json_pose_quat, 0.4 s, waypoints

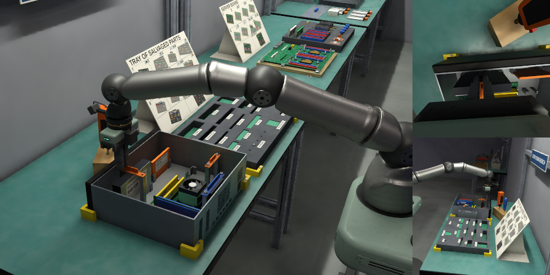R 720 224 122, 0 0 -100, -2 -100 0, 8. Base. Camera 90 1099 800, 35 -80 -49, -91 -42 3
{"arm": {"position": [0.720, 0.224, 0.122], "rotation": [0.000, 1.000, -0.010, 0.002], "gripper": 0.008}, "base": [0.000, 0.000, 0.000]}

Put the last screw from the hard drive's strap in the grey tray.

{"arm": {"position": [0.718, 0.221, 0.135], "gripper": 0.000}, "base": [0.000, 0.001, 0.000]}
